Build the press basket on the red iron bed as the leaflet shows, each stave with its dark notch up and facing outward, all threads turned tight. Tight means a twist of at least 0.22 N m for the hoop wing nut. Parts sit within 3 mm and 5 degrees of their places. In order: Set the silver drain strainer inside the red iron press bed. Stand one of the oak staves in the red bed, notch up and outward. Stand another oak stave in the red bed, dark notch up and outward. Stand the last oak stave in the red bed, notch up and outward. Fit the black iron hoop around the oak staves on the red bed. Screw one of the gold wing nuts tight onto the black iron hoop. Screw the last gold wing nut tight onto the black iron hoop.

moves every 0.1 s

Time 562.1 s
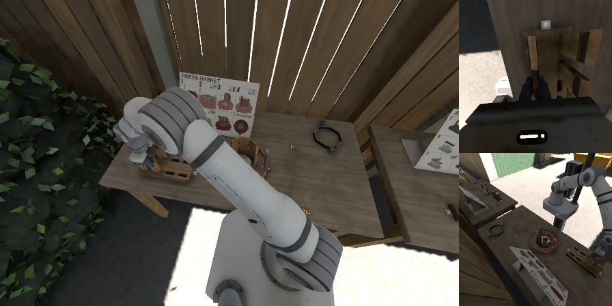C556 R415671351500600500519500598013e475556307

R500489500
R501477500
R502463500
R508455500500498500500
R518453499500496500500
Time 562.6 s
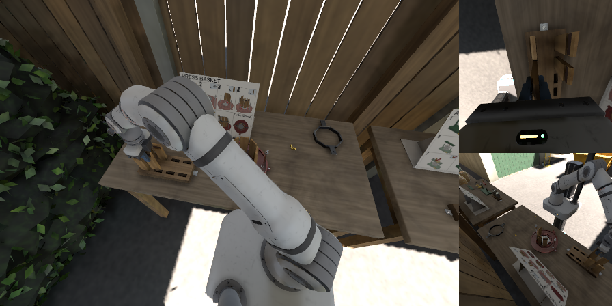C556 R416656351500600500518500598013e480548304

R532461499500494500500
R546474500500491500500
R555487500500489500500
R560495500500488499500
R562499499500487499500
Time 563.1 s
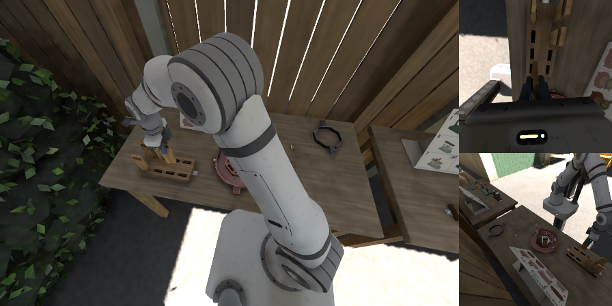C556 R441644350500600500501500600013e498531299

R562499499500487499500
R563499499501488500500
R563499500501488500500
R563499500500487499500
R562499500500487499500
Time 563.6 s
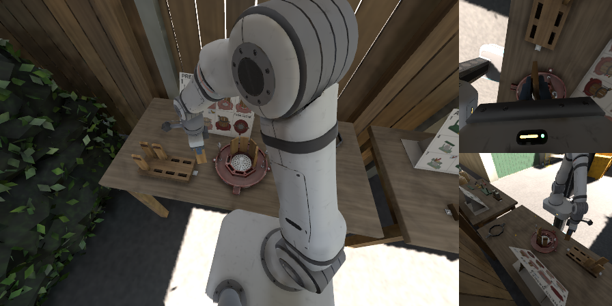C556 R475644349499600500477500597013e516521295

R562499499500487499500
R563499499500487499500
R563499500500488499500
R562499501501488499500
R557503500501488499500
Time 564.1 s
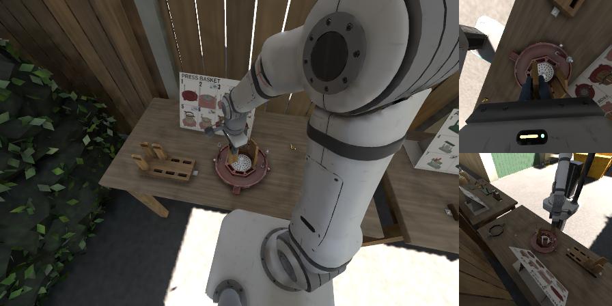C556 R508643349499600500455500589013e532516289

R549509500500490499500
R536520501500493499500
R522532502500496499500
R510533501500498499500
R503524501
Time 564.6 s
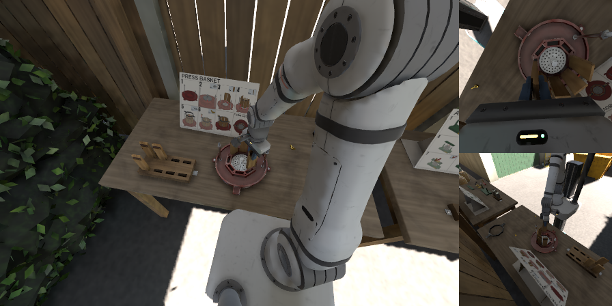C556 R525655348500600500444500583013e536518298

R501513500
R500505499
R499501500
hold
R500500500
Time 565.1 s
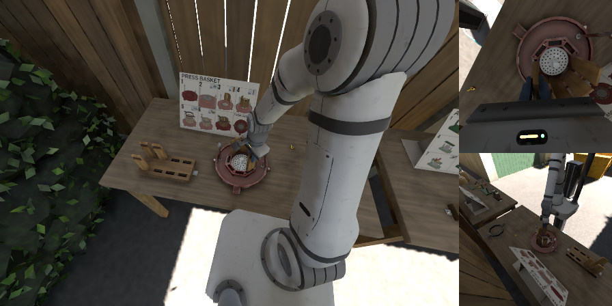C556 R525659348500600500444500583013e535520301

hold
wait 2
R500505501
R500510501
R500513501
R500514500
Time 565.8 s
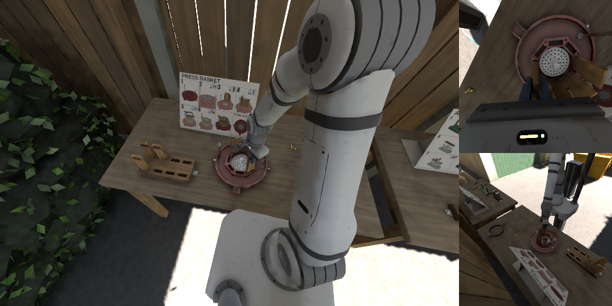C556 R525662349500600500444500583013e535522304

R500514499
R500513500
R500511500
R500509500
R500505500
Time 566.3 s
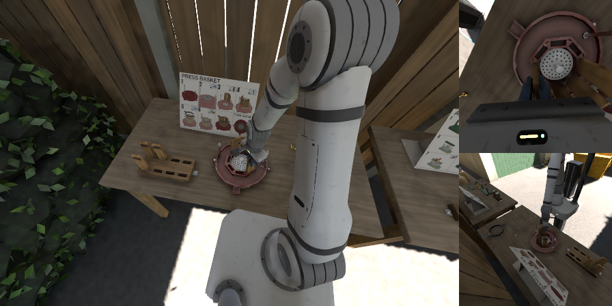C556 R525669348500600500444500583013e533525310

hold
hold
R500502500500499500519
hold
hold
hold
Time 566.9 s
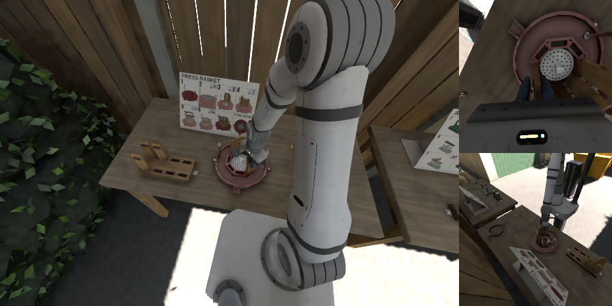C556 R525670348500600500444500583025e533526311

hold
hold
R500495500
R500489500
R500477500
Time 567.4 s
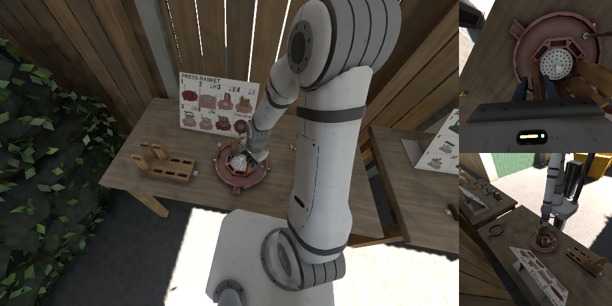C556 R525667348500600500444500583032e534524309

R500462500
R495453500500502500500
R486451501500503500500
R472460504500506500500
R458473508500509500500
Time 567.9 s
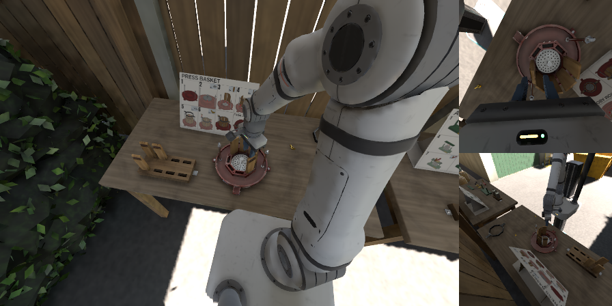C556 R519645350500600501448500585032e535516291

R447487510499511500500
R440497510499512501500
R438502511500513501500
R437504511500513501500
R437504511500513501500
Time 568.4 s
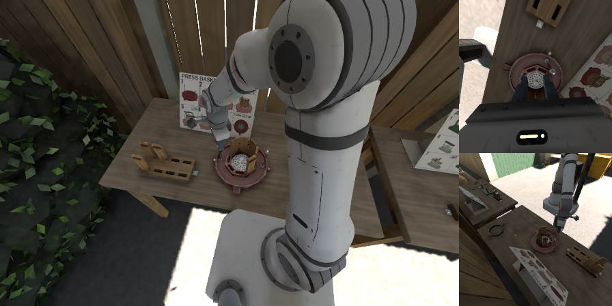C556 R488642356500600500468500595032e522520296

R437504511499513501500
R437504511500513501500
R437504511500514501500
R437503511500514501500
R437503511500513501500
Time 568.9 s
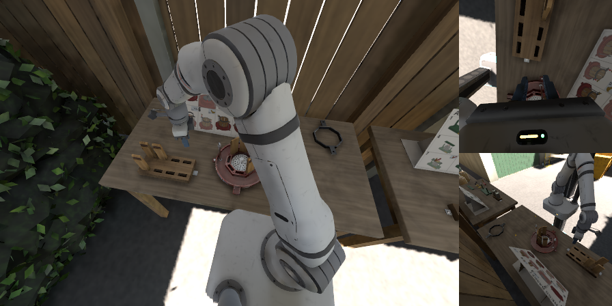C556 R454644362500600500493500600032e504531304

R438504511500513501500
R438504511500513501500
R444508510500511500500
R453515508500509500500
R467525506500507501500
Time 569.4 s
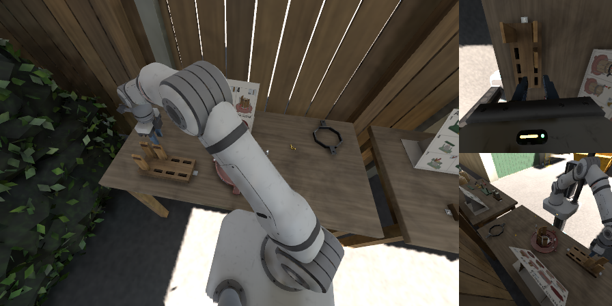C556 R426647367501600500513500599032e485549311

R482535504500504501500
R493540502500502501500
R498539501
R500532500
R501523500
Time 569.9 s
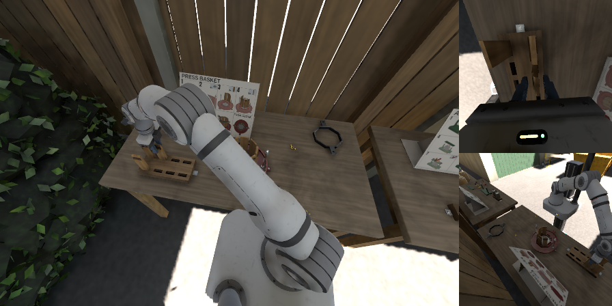C556 R418667368500600500519500598032e479561316

R500513500
R500506500
hold
hold
hold
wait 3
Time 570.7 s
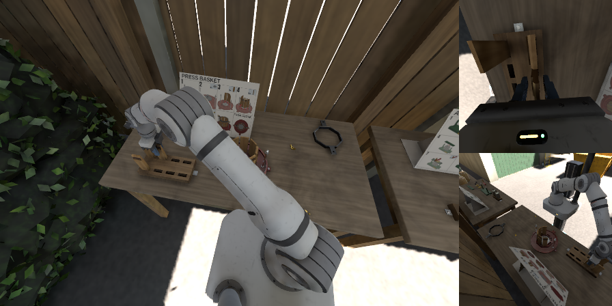C556 R418671368500600500519500598032e478562316

R500500500500500500468
hold
hold
hold
hold
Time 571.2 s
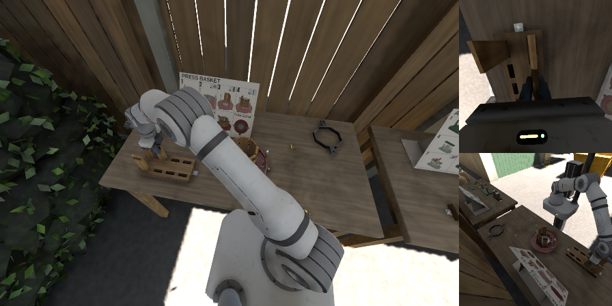C556 R418671368500600500519500598013e478563316

hold
R500496500
R500489500
R501477500
R502463500
R508454498
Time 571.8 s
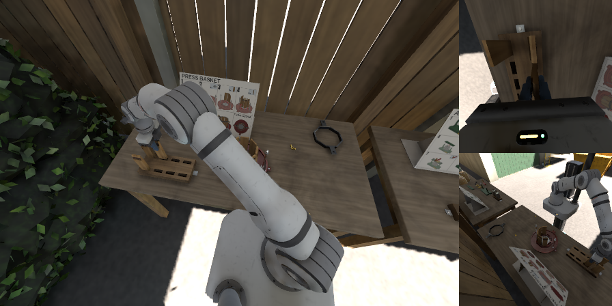C556 R419662368500600500519500598013e480557314

R517453496
R531462493
R545475490
R555486487
R559494487
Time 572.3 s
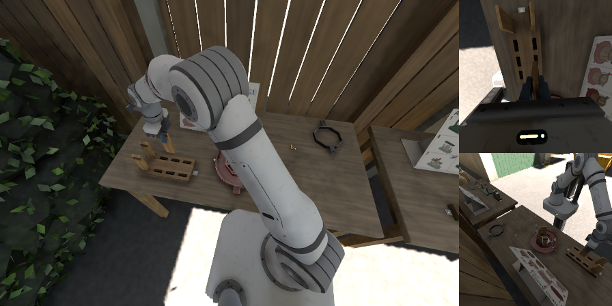C556 R437644364499600500519500598013e495538307

R561498487500500499500
R561500487
R561500486
R561499486
R561499487
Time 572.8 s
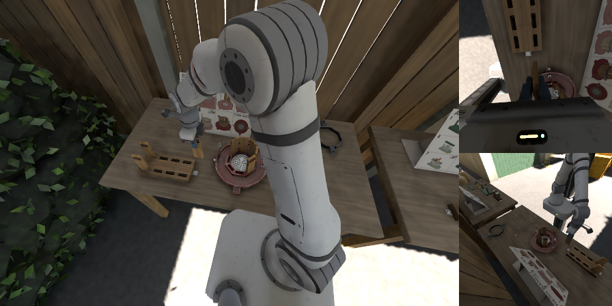C556 R470644356499600500519500598013e513524299

R561499487
R561499487
R561499487
R557503488
R548509490
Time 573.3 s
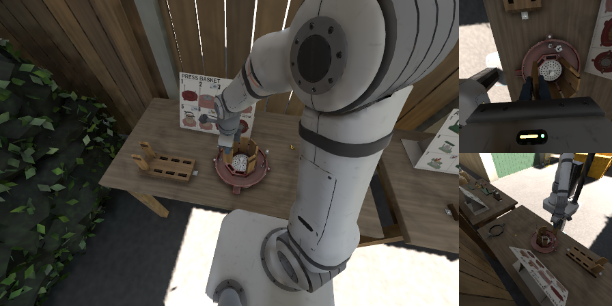C556 R503644349499600500519500598013e529517291

R535520493
R521531496
R510533499500500499500
R504524500
R501513500
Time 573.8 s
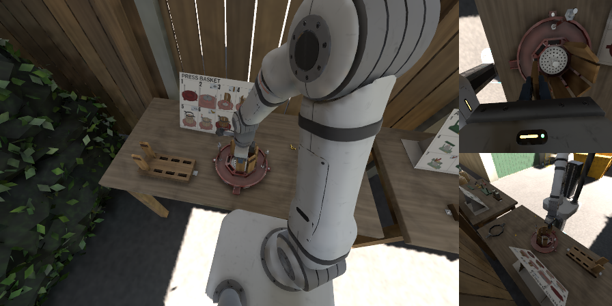C556 R514657346500600500519500598013e530520299

R500505500
R499502500
hold
hold
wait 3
R500504500
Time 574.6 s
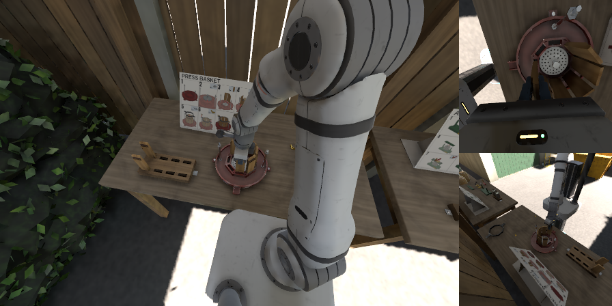C556 R513659346500600500519500598013e529520300

R500510500
R500513501
R500514501
R500514500
R500513499
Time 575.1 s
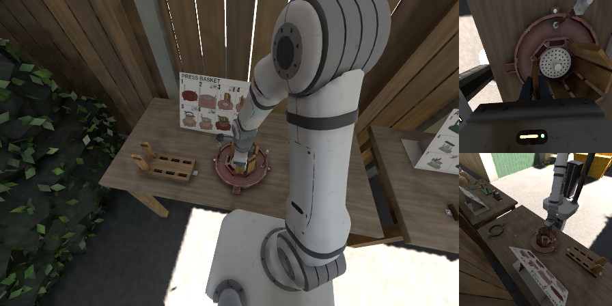C556 R513666347500600500519500598013e527524306

R500511500
R500509500
hold
hold
R500502500500500500519
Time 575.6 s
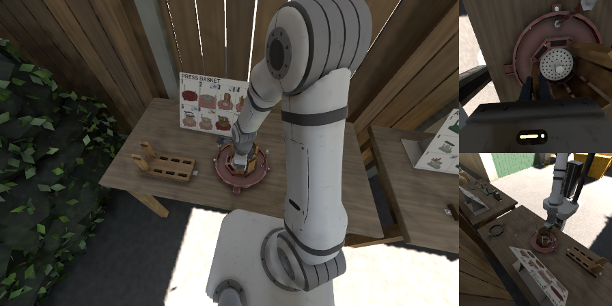C556 R513669347500600500519500598013e526526309

hold
hold
hold
hold
hold
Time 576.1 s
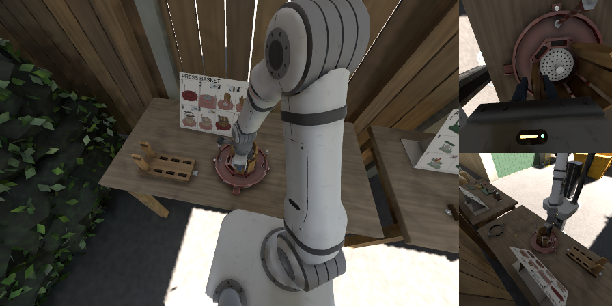C556 R513670347500600500519500598032e526526310

R500498500
R500492500
R500483499
R500468499
R497455500
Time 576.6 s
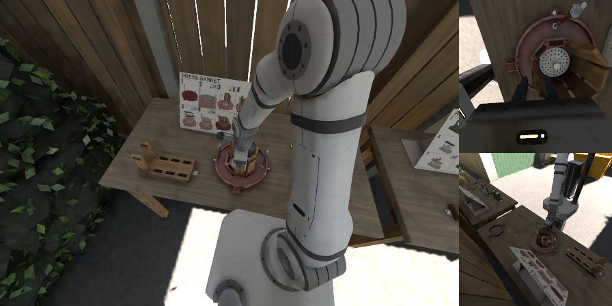C556 R513659346500600500519500598032e529522303

R489450500
R478454500
R461468502
R448482503
R439494504
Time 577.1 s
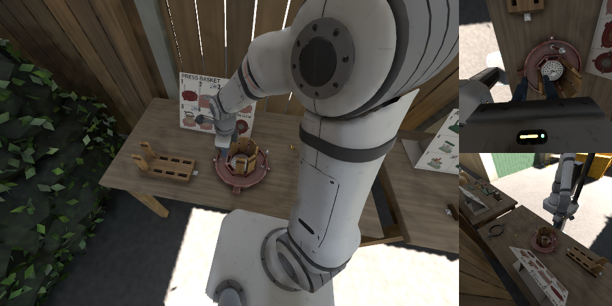C556 R494642348501600500519500598032e528516290

R436501503
R435503503
R434503503
R434504504
R435504504
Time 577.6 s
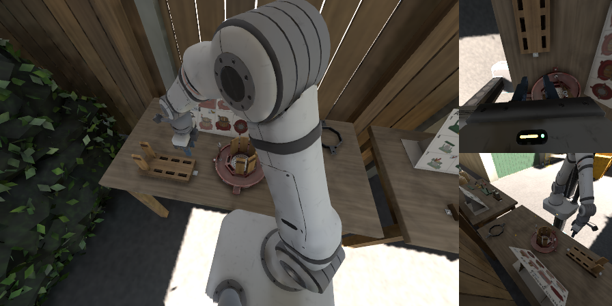C556 R459643350501600500519500598032e510524296

R435504504
R435504503
R434504503
R434503504
R435503504
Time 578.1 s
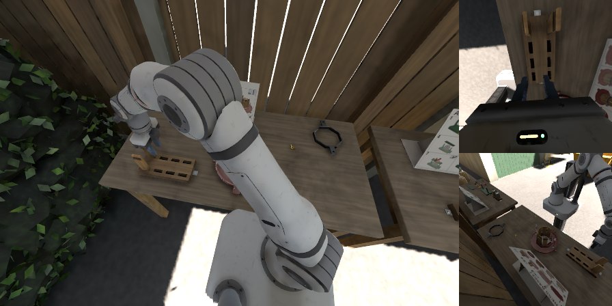C556 R424644352501600500519500598032e490538302

R437505503
R445511503
R455519503
R471530502
R485538502
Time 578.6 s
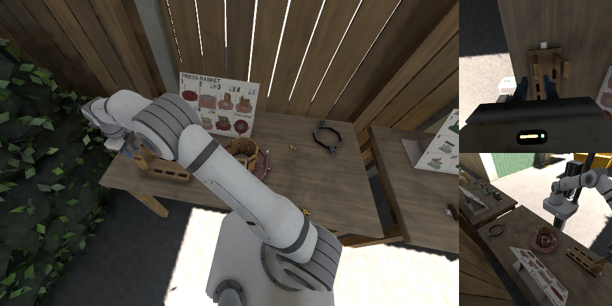C556 R401653353501600500519500598032e473558306

R495540501
R499538501500500501500
R500529500
R500519500
R501510500
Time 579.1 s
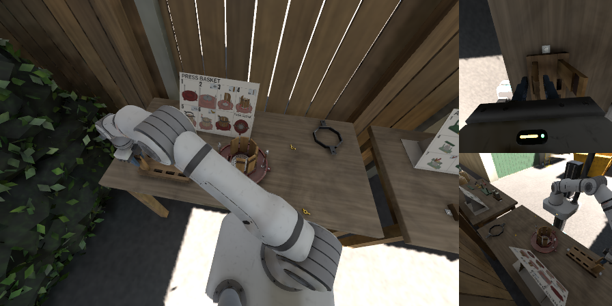C556 R400670354500600500519500598032e469567308

hold
R500500500
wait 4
R500500500500500500468
hold
hold
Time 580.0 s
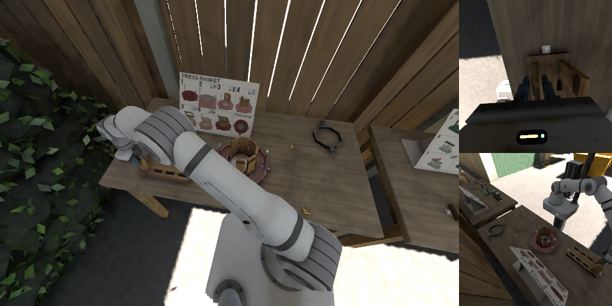C556 R400671354500600500519500598021e468568308

hold
hold
hold
R500496500
R500489500
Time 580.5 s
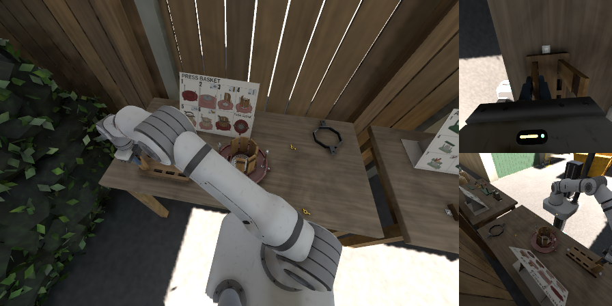C556 R400670354500600500519500598013e469568308

R501475500
R502459500
R510452500500502500500
R521453500500504500500
R536463500499508500500
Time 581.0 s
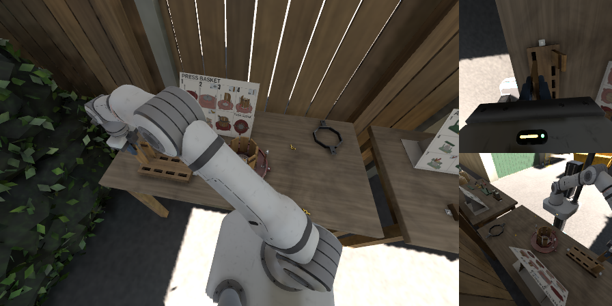C556 R406648354499600501523500597012e475555305

R550477500499511500500
R560489500500513499500
R564496500500514499500
R564499500500514499500
R565499500500514499500
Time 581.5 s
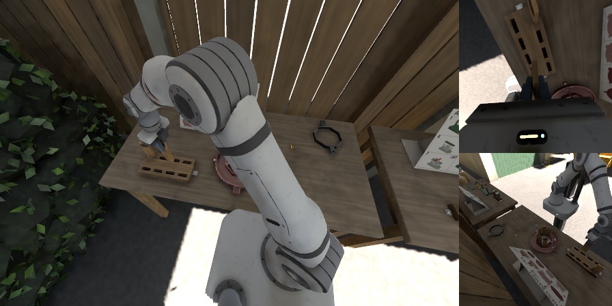C556 R439644353500600500547500588012e495535302

R565499500500514500500
R565499500500514500500
R565499501500514499500
R565499501499514499500
R565499501499514499500
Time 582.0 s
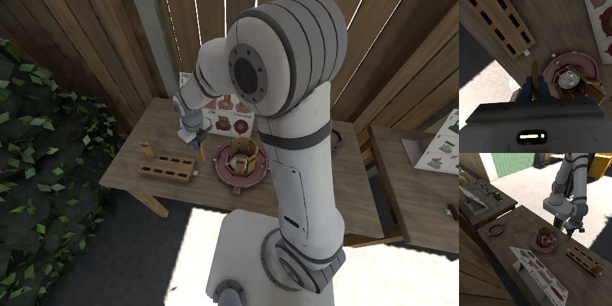C556 R474643353499600500568501573012e514523297

R565499501500514499500
R561502501501513499500
R553508500500512499500
R540518501500509499500
R524531502500505500500
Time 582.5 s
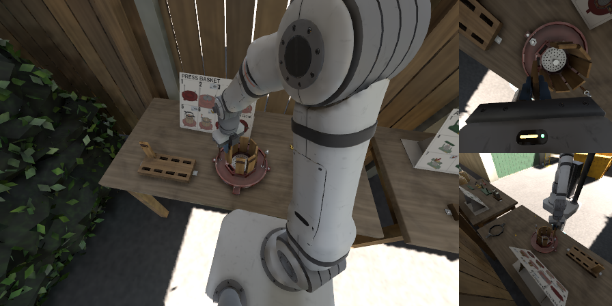C556 R502649353500600500582500557012e527519296

R511533501500502500500
R504525501
R501514500
R500506500
hold
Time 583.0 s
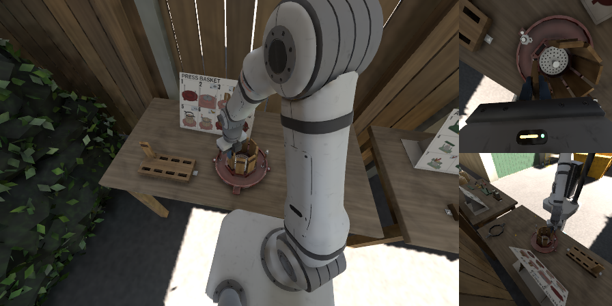C556 R503659353500600500583500556012e525523304

R500500500
hold
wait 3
R500505500
R500510500
R500513500500501500500
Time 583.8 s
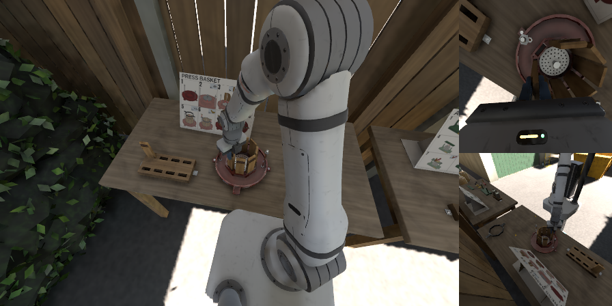C556 R504662353500600500583500556012e524524306

R500514500
R501514500
R500512500
R500511500
R500509500
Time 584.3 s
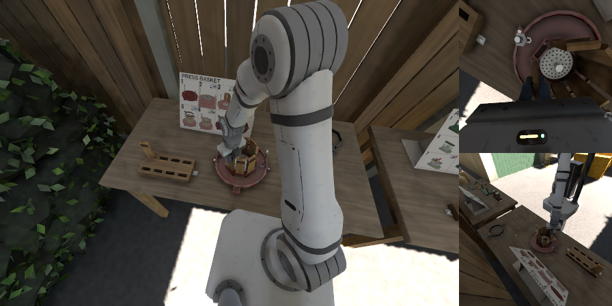C556 R504669353500600500583500556012e522528311

R500505500
hold
hold
R500501500500500500519
hold
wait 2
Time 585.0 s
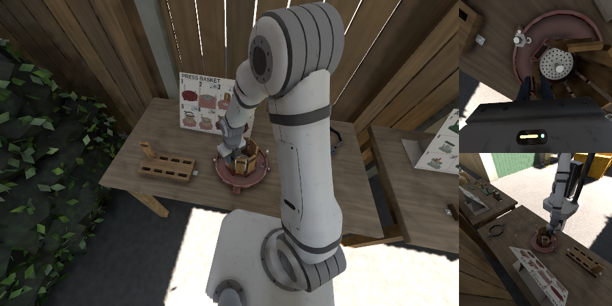C556 R503669353500600500583500555024e521528312

hold
hold
R500496499
R500489500
R500475500
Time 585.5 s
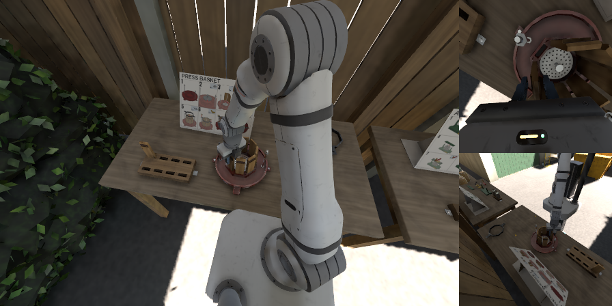C556 R504667353500600500583500555032e522527310

R500459500
R494450500500498500500
R483451502500496500500
R468462505500493500500
R453477508500489500500
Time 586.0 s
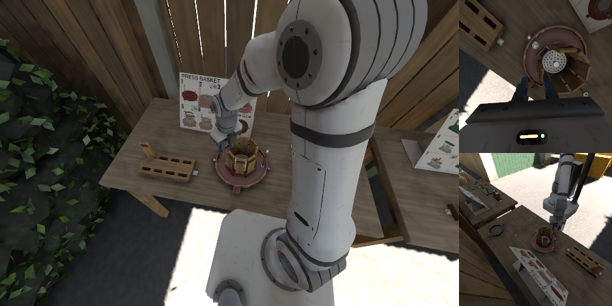C556 R496644354500600501580500560032e526519296

R442490510499487500500
R437499511499486500500
R435503511500486500500
R435503511500485500500
R435503511500485501500
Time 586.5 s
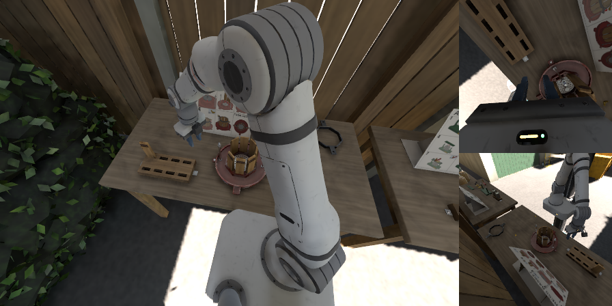C556 R463642360501600500561500579032e509527302

R435504512500486501500
R435504512501486501500
R435504511501485501500
R435504511500485501500
R435504511500485501500
